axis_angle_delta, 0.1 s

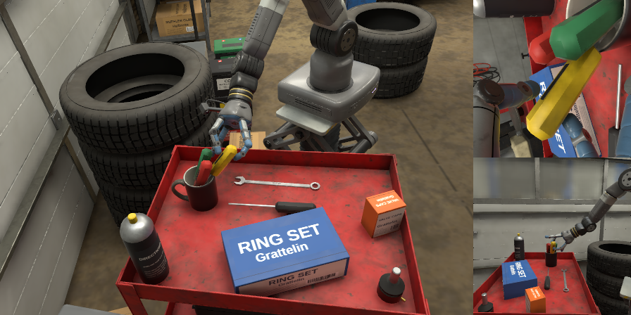R 55 -510 955, 35 -77 -54, 50 64 -59, 33, tips 0 -24 122, 92 0 112, 0 23 121, -92 0 112. Camera 566 -969 1545, -54 52 -66, 74 67 -8

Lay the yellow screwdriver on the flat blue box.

position: 0.0 0.0 0.0; gripper: 3.9; thumb: 0.0 -0.3 0.1; index: 0.4 0.0 -0.4; middle: 0.0 0.4 0.2; ring: -0.3 0.0 -0.3
